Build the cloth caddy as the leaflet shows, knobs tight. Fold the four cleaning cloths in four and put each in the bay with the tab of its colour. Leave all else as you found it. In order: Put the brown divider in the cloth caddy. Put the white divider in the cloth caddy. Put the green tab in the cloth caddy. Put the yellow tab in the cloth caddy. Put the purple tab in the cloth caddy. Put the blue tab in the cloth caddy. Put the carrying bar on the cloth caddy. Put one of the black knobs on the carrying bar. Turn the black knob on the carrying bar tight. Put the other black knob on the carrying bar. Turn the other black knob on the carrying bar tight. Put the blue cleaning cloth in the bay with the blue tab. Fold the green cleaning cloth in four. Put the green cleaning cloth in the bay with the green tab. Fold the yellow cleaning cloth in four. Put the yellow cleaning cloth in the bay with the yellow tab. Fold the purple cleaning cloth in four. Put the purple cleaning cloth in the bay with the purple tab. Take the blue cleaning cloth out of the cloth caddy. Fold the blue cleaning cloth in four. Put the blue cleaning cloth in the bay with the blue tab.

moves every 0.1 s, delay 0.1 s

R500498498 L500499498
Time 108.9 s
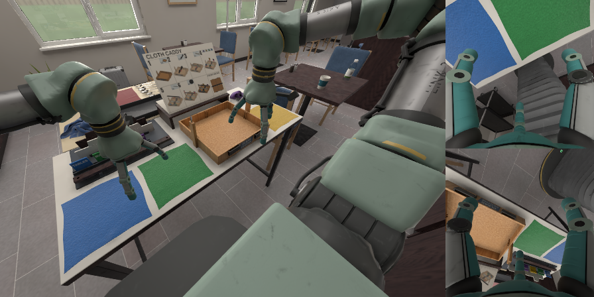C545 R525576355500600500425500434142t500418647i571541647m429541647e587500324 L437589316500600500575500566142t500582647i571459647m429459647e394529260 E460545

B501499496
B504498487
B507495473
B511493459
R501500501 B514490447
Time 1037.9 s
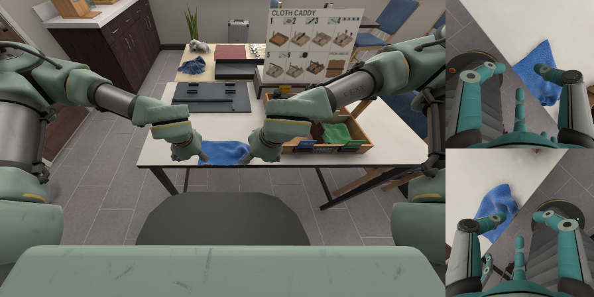C555 R526606317497595531510531405054t500465647i530517647m470517647e592529313 L475612323502594533505467594056t500536647i531482647m469482647e408538317 E500554

R475523508505503501500i499500500m501500500e465516517 L507514497i499500500m501500500
R475522507505503501500 L507513497504500500500
R476521507505502501500 L506511497
R479519506505502500500 L505509497503501500500
R483516505504502500500 L504507497
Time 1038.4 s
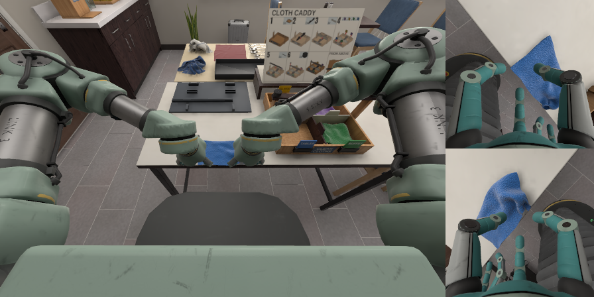C555 R517615321498593537506537407051t500466647i529517647m471517647e580535319 L478617323502593538505462593055t500535647i531482647m469482647e413542319 E500554

R487512504 L503505498
R491507502 L502503498501500500500
hold
hold
hold
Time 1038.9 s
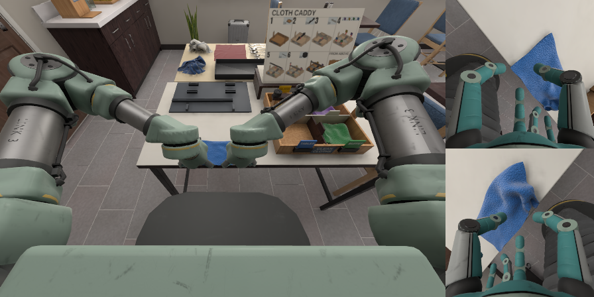C555 R513618322499592539505539408051t500466647i529517647m471517647e575537321 L479619322502592539505461592055t500535647i531482647m469482647e414543320 E500554

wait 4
L501498499
hold
hold
R500501499 L501501499
R500504499t500501500i498499500m501499500 L501504499e499502501
R500508499i499500500m500499500 L501508500e501505501
R499511498i499499500m501499500 L501511500e503508501
R499514498 L502514500e502510502
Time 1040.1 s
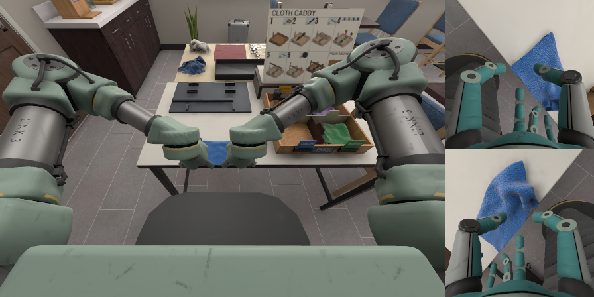C555 R513620322499592539505539408050t500467647i528516647m471516647e575539321 L479620323502592539505461592055t500535647i531482647m469482647e415544320 E500554

R499517498i499499500 L502516499
R499517499501500501500t500501500 L503517500
R499518499i499499500m501500500 L503518500
R499517499t500501500i499500500 L503517500
R499516499 L502515499
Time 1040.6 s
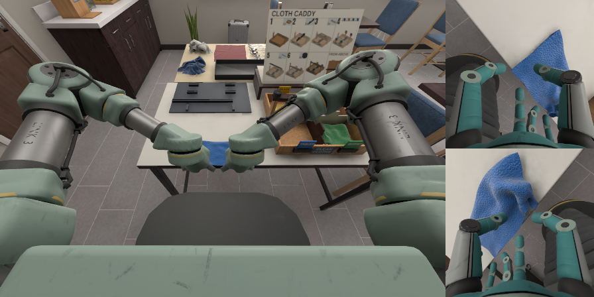C555 R513627322498592539505539408048t500468647i527515647m472516647e573545322 L480627323502592539505461592055t500535647i531482647m469482647e417550321 E500554

R499513498 L501512499
R500510498 L500509499
R500507499i501500500 L501506499
R500505499 L501504499
R500503499 L501503499
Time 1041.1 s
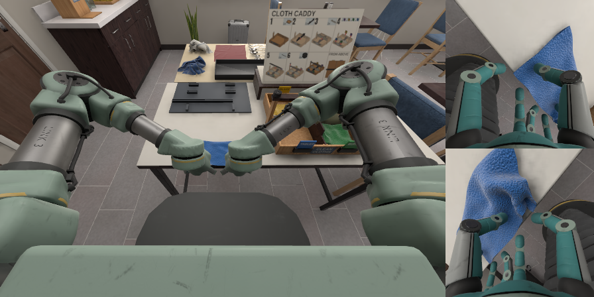C555 R512632322498592539504539408047t500468647i527516647m473516647e573549322 L480632323502592539505461592055t500535647i531482647m469482647e417553321 E500554

R500502499 L500502499
L500501499
hold
hold
Rt500502499i496498499m503498499 Lt500497499i497502499m503502499
R501499499t500508498i490494497m510494497 L500499498t500491498i490506497m510506497
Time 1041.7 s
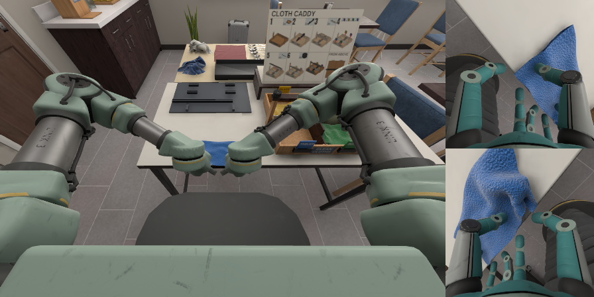C555 R512633322498592540504540408048t500468646i528516647m473516647e573549323 L480632323502592539505461592055t500536647i531482647m469482647e417553321 E500554

R501499498t500501500i498499500m501499500 Lt500498500i498501500m502501500
R501498497t500507499i492496498m507496498 L500498497t500492498i492504498m508505498
Rt500501501i501501501m499500501 Lt500498500i500500501m500500501
R500498497t500503501i499499501m502499501 L500498497500500500500t500496499i497502499m503502499
Rt500503501 L500498497t500490497i490506496m510506496
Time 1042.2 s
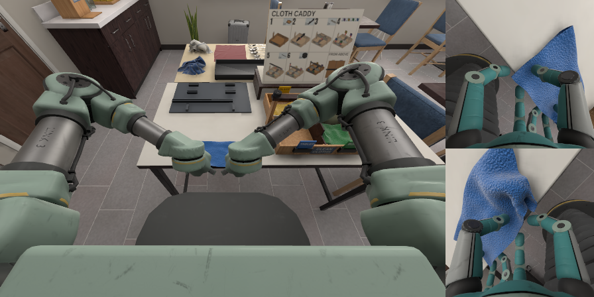C555 R512632322498592540504540408034t500472646i520512645m479512645e573549322 L480632323502592539505461592040t500530646i523486645m477487645e417553321 E500554

R500498497t500505500i498499501m502499501 Lt500497501i498501501m502501501
Rt500506499 L500498498t500498501i500500502m500500502
Rt500510497i489494496m510494496 L500498497t500499502i501499503m499499503
R500498497t500517493i480488489m520488489 L500498498t500497501i499501501
Rt500522490i474485484m525485484 L500498498t500496500i497502500m504502500
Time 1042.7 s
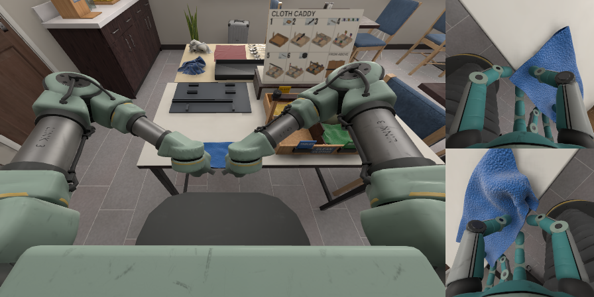C555 R512632321498592540504540408021t500479646i515509645m485509645e572549323 L480632322502592539505461592032t500526647i520488646m480488646e418553322 E500554

R501498497m519489488 L500498498t500494500i497502500m503502500
R501497498i487492492m513493493 L500497498t500496498i496502498m504503498
R501496499t500512495 L500496498t500489496i488507494m512507494
R500495499t500512494i486492491m513493492 L500496498t500495500i497502501m503502501
R500494499t500514493i485492490m514493491 L500494499
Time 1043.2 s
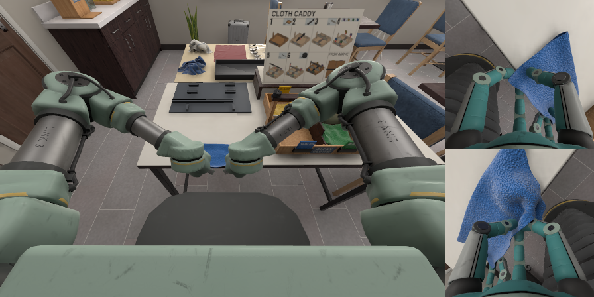C555 R513631321498592539505539408000t500488643i505503641m495502640e573548322 L480631322502592539505461592013t500517644i512493643m489494643e418552321 E500554

R500494499m515492490 L500494499t500499502i501499503m499499503
R500494499 L500494499t500496501i498501501m502501501
R500494499t500514493i484491489m516492490 L500494499t500494497i493504496m508504496
R500494499t500514492 L500494499t500486493i482510489m518510489
R500494499t500514492 L500494499t500496500i497502500m504502500
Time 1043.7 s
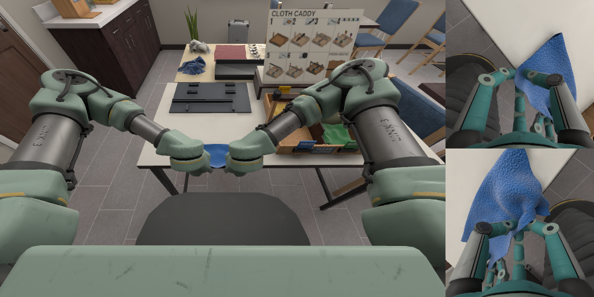C555 R512629321498592539504539408000t500489644i505502641m494501641e573547322 L480629322502592539505461592005t500511645i509495645m492495645e417551321 E500554

R500495499t500515491i483491488m517492488 L500494499t500504503m495498503
R500495500 L501494499t500497498i496503498m504504497
Lt500486492i484510489m517511488
Lt500479488i477513482m525514481
R500498499 L500498499t500481489m523513483
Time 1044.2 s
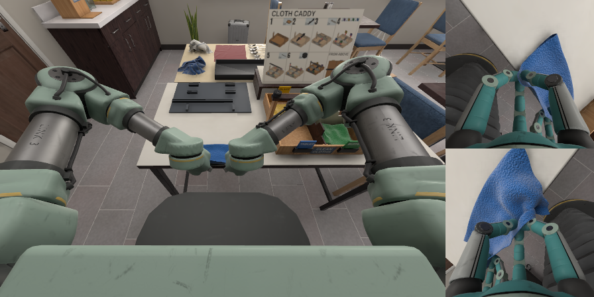C555 R512628321498592539505539408000t500489644i505502642m495502641e573546322 L480627322502592539505461592000t500510645i505497644m494496644e417550321 E500554

hold
hold
L500499499
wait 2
R500497500 L500497500
R500494501499500500500 L500495501499500500500
R500491503498500500500 L500491503498499500500
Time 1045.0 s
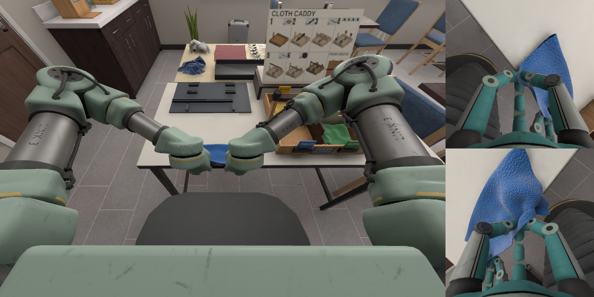C555 R512627321498592539505539408000t500489644i505502642m495502641e573546322 L480627322502592539505461592000t500509645i505497644m494496645e417549321 E500554

R500488505497501500500 L501488505497499500500
R500486507496501500500 L501486507497499500500
R500485508496501500500 L501484508496499500500
R500483508495501500500 L500483509496499500500
R500482509495501500500 L500482509495499500500
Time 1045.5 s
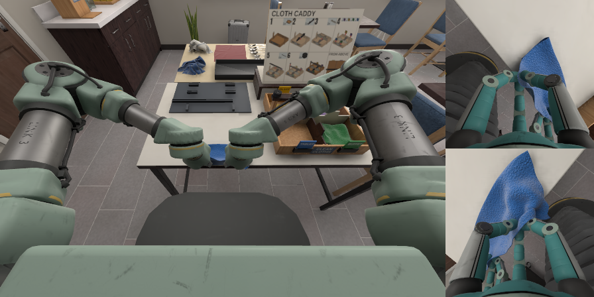C555 R512623324498594535503535406000t500489644i505502642m495502641e576542321 L480623324502594535504465594000t500509645i505497644m494496645e415546320 E500554

R500481509495501500500 L500481510495499500500
R500480511495501500500e508486496 L500479511495499500500
R500478512495501500500e507483495 L500478512495499500500
R500476513495501500500e506483495 L500477513495499500500e495483496
R500475514495501500500 L500476514495499500500
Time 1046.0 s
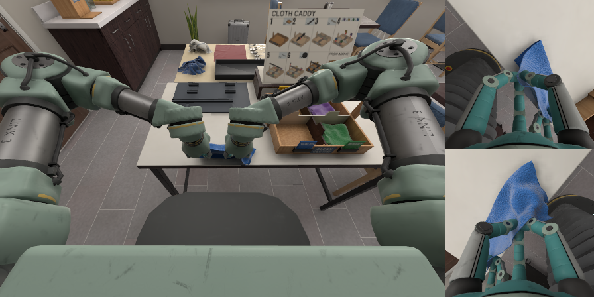C555 R512616328499596528502528404000t500489644i505502642m495502641e579537320 L480615329501596528503472596000t500509645i505497644m494496645e412541319 E500554

R500474514495501500500 L500475514494499500500
R500475515494501500500 L500474514494499500500
R500475515494501500500 L500475514494499500500
R500476515494501500500 L500475515495499500500
R500475515495501500500 L500475515495499500500
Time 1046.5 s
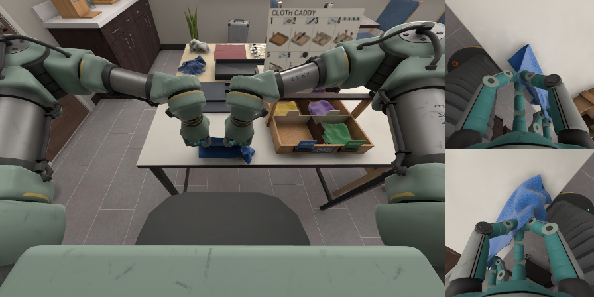C555 R512607333499598522501522402000t500489644i505502642m495501641e580532318 L480607334501598522502478598000t500509645i505497644m494496645e411535318 E500554

R500475514495501500500 L500475515495499500500
R500475514495501500500 L500474514495499500500
R500473513495501500500 L500474513495499500500
R500472513495501500500 L500473512495499500500
R500471512496500500500 L500472511495500500500
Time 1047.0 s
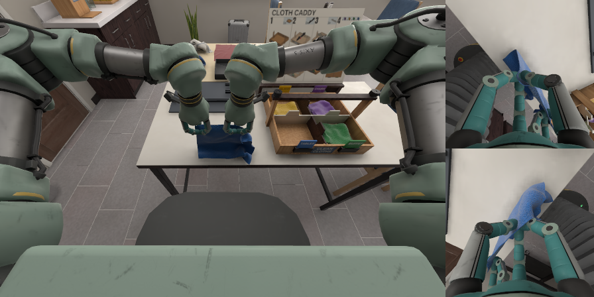C555 R512597339499599515500515401000t500489644i505502642m495501641e581526317 L480597340500599515500485599000t500509645i505497644m494496645e412529316 E500554

R500471511496500500500 L500471511496500500500
R500470510496500500500 L500470511496500500500
R500470510496500500500 L500470510496500500500
R500469510496500500500 L500469510496500500500
R500470510496500500500 L501469510496500500500
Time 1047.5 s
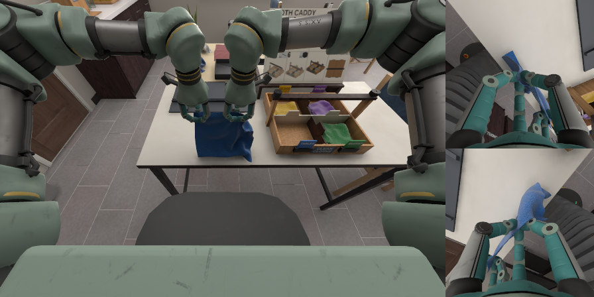C555 R512587343499600510500510400000t500489644i505501642m495501641e579521315 L480587344500600509500491600000t500509645i505497644m494496645e413524316 E500554

R500469510496500500500 L501469510497500500500
R500470510496500500500 L501470510497500500500
R500470510 L500470510497500500500
R500470509497500500500 L500470510496500500500
R500472509497500500500 L500472509496500500500
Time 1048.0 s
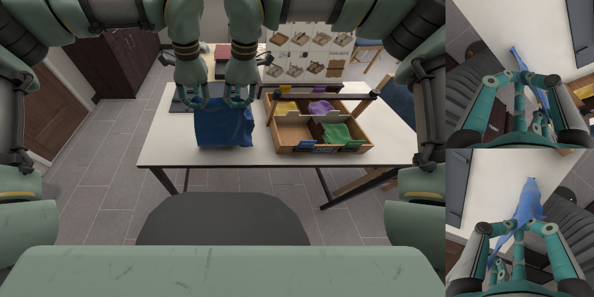C555 R512576347499600505500505400000t500489644i505501642m495501641e577515314 L480576348500600505500495600000t500509645i505497644m494496645e416518314 E500554

R500474508497500499500 L500474508496500500500
R500479507497500499500 L500478506
R500482505 L500482505
L500488502499500500500
R500493501 L500493501
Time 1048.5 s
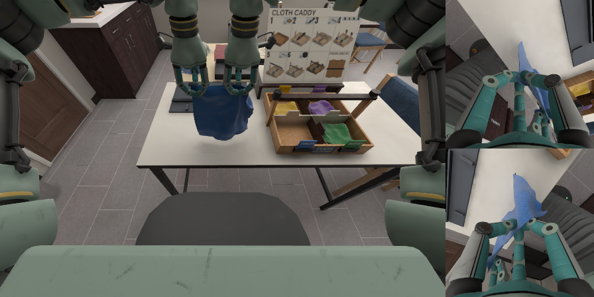C555 R512568350500600501500501400000t500489644i505501642m495501641e572510312 L480567351500600500500500600000t500509645i505497644m494496645e420512313 E500554

hold
hold
hold
hold
hold
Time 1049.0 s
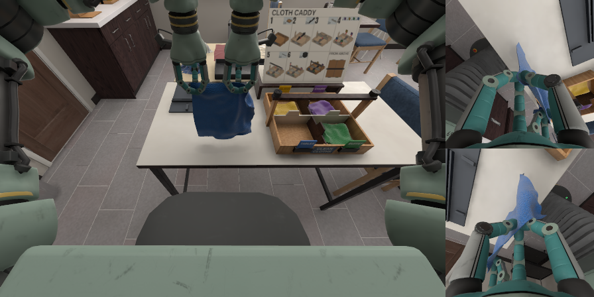C555 R512567351500600501500501400000t500489644i505501642m495501641e572509312 L480567351500600500500500600000t500509645i505497644m494496645e420512313 E500554

hold
hold
R501499498
hold
hold
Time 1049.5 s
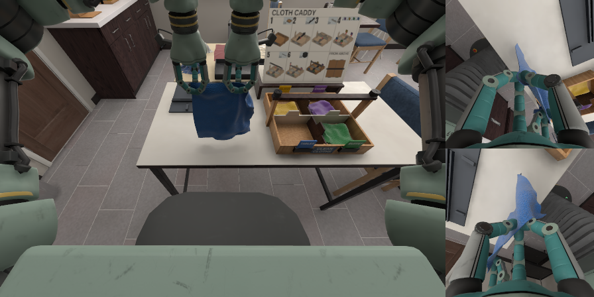C555 R513567351500600501500501400000t500489644i505501642m495501641e572509312 L480567351500600500500500600000t500509645i505497644m494496645e420512313 E500554

hold
hold
hold
hold
hold
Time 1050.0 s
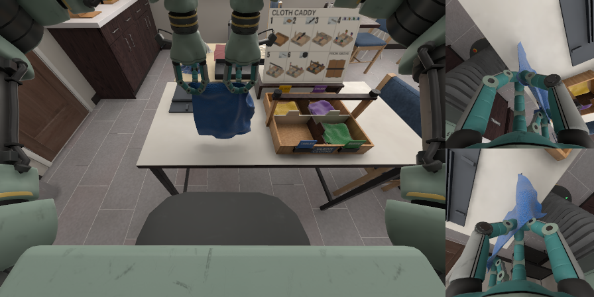C555 R513567351500600501500501400000t500489644i505501642m495501641e572509312 L480567351500600500500500600000t500509645i505497644m494496645e420512313 E500554

hold
hold
hold
hold
hold
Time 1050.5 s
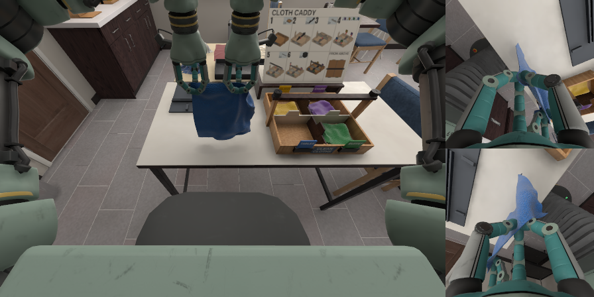C555 R513567351500600501500501400000t500489644i505501642m495501641e572509312 L480567351500600500500500600000t500509645i505497644m494496645e420512313 E500554

hold
hold
hold
hold
hold
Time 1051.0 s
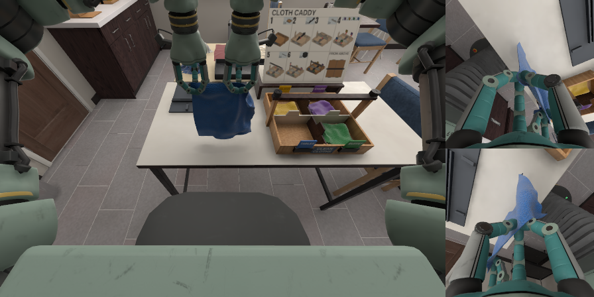C555 R513567351500600501500501400000t500489644i505501642m495501641e572509312 L480567351500600500500500600000t500509645i505497644m494496645e420512313 E500554

hold
hold
hold
hold
B500501500
B500509500
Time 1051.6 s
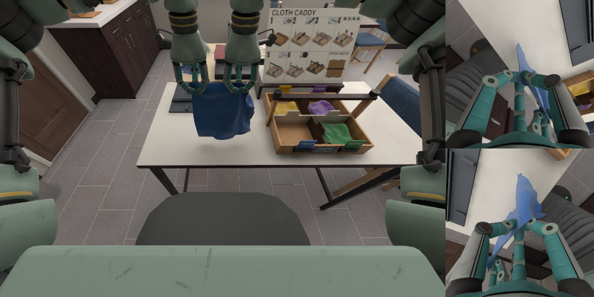C555 R513567351500600501500501400000t500489644i505501642m495501641e572509312 L480567351500600500500500600000t500509645i505497644m494496645e420512313 E500554

B499522501
R497498499500500500500 B499537501
B498548502
R491498498 B498557503
B498562503
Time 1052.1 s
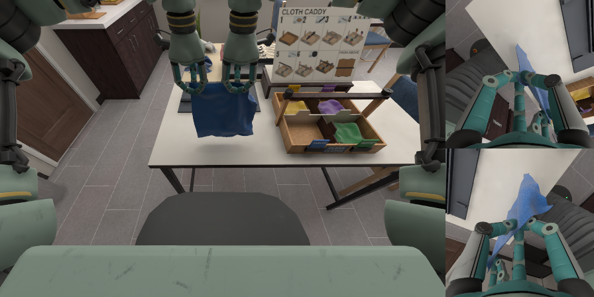C555 R506565349500600501501501400000t500489644i505501642m495501641e568508312 L473565350500600500499500600000t500509645i505497644m494496645e416510311 E500554

B498562502
B498558502
B498550502
B499540502
B499527501
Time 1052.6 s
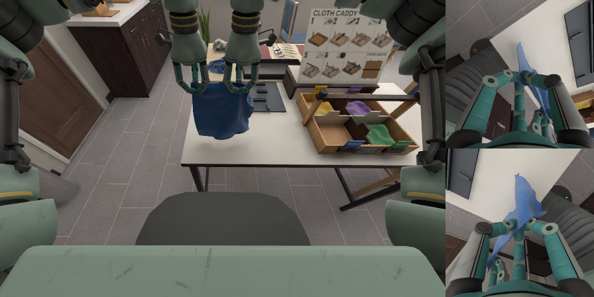C554 R508567352500600501501501400000t500489644i505501642m495501641e570510315 L475567353501600500499500600000t500509645i505497644m494496645e418512314 E500554

B499513501
hold
hold
hold
hold
